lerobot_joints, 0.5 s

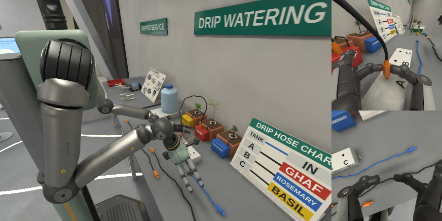R joints -23 9 -2 134 40 -85 74, 399 -329 938, 43 -14 -89, -30 -95 0, 28, tips 0 -24 129, 23 102 129, 0 22 130, -23 103 129. L joints 9 4 -9 64 -57 6 74, 537 -52 869, 41 -90 -15, -91 -41 -8, 9, tips 0 14 127, 23 -78 146, 0 -13 131, -23 -78 145. Torso joints 860. Base. Camera 115 -714 1452, 38 80 -46, 90 -44 -3
{"right_j1.pos": -22.8, "right_j2.pos": 9.2, "right_j3.pos": -2.0, "right_j4.pos": 134.2, "right_j5.pos": 40.1, "right_j6.pos": -84.9, "right_j7.pos": 73.8, "right_grip.pos": 22, "right_thumb_x.pos": 0.0, "right_thumb_y.pos": -23.6, "right_thumb_z.pos": 128.7, "right_index_x.pos": 23.0, "right_index_y.pos": 102.4, "right_index_z.pos": 129.2, "right_middle_x.pos": 0.0, "right_middle_y.pos": 21.7, "right_middle_z.pos": 130.5, "right_ring_x.pos": -23.0, "right_ring_y.pos": 102.6, "right_ring_z.pos": 129.0, "left_j1.pos": 8.9, "left_j2.pos": 4.1, "left_j3.pos": -9.1, "left_j4.pos": 64.0, "left_j5.pos": -57.5, "left_j6.pos": 5.7, "left_j7.pos": 73.6, "left_grip.pos": 7, "left_thumb_x.pos": 0.0, "left_thumb_y.pos": 14.4, "left_thumb_z.pos": 127.4, "left_index_x.pos": 23.0, "left_index_y.pos": -77.8, "left_index_z.pos": 145.5, "left_middle_x.pos": 0.0, "left_middle_y.pos": -12.7, "left_middle_z.pos": 130.6, "left_ring_x.pos": -23.0, "left_ring_y.pos": -77.9, "left_ring_z.pos": 145.3, "t1.pos": 860.4, "forward.pos": 0.0, "left.pos": 0.0, "turn_left.pos": 0.0}

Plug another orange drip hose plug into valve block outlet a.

{"right_j1.pos": -23.0, "right_j2.pos": 9.5, "right_j3.pos": -2.1, "right_j4.pos": 134.4, "right_j5.pos": 40.1, "right_j6.pos": -84.9, "right_j7.pos": 74.1, "right_grip.pos": 22, "right_thumb_x.pos": 0.0, "right_thumb_y.pos": -24.0, "right_thumb_z.pos": 128.8, "right_index_x.pos": 23.0, "right_index_y.pos": 102.7, "right_index_z.pos": 128.8, "right_middle_x.pos": 0.0, "right_middle_y.pos": 22.0, "right_middle_z.pos": 130.5, "right_ring_x.pos": -23.0, "right_ring_y.pos": 103.0, "right_ring_z.pos": 128.6, "left_j1.pos": 7.1, "left_j2.pos": 3.4, "left_j3.pos": -8.0, "left_j4.pos": 71.5, "left_j5.pos": -57.7, "left_j6.pos": 1.3, "left_j7.pos": 78.1, "left_grip.pos": 0, "left_thumb_x.pos": 0.0, "left_thumb_y.pos": 2.2, "left_thumb_z.pos": 120.2, "left_index_x.pos": 23.0, "left_index_y.pos": -77.7, "left_index_z.pos": 145.6, "left_middle_x.pos": 0.0, "left_middle_y.pos": 9.1, "left_middle_z.pos": 115.9, "left_ring_x.pos": -23.0, "left_ring_y.pos": -78.4, "left_ring_z.pos": 145.1, "t1.pos": 860.2, "forward.pos": -0.2, "left.pos": -0.2, "turn_left.pos": 0.0}
